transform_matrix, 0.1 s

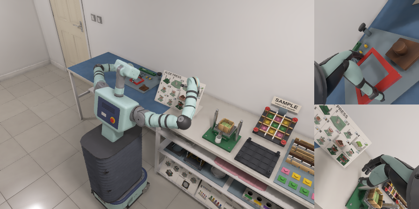R 459 -399 313, 0 0 -100, 100 8 0, 17, tips 13 24 105, 20 54 105, 5 54 105. L 636 363 70, 1 7 -100, -100 3 -1, 81, tips 13 21 97, 18 -97 100, 3 -97 100. Base. Camera -742 -1005 1240, 62 49 -61, 64 -77 3
right matrix: -0.079 0.997 -0.005 0.459 0.997 0.079 0.001 -0.399 0.002 -0.005 -1.000 0.313; gripper: 0.017; thumb: 0.013 0.024 0.105; index: 0.020 0.054 0.105; middle: 0.005 0.054 0.105
left matrix: -0.024 -1.000 0.011 0.636 -0.997 0.025 0.069 0.363 -0.070 -0.009 -0.998 0.070; gripper: 0.081; thumb: 0.013 0.021 0.097; index: 0.018 -0.097 0.100; middle: 0.003 -0.097 0.100
base: 0.000 0.000 0.000

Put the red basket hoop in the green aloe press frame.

right matrix: -0.079 0.997 -0.005 0.459 0.997 0.079 0.002 -0.400 0.002 -0.005 -1.000 0.313; gripper: 0.018
left matrix: -0.085 -0.996 0.014 0.640 -0.994 0.086 0.069 0.342 -0.070 -0.008 -0.998 0.113; thumb: 0.013 0.020 0.097; index: 0.018 -0.089 0.103; middle: 0.003 -0.096 0.101
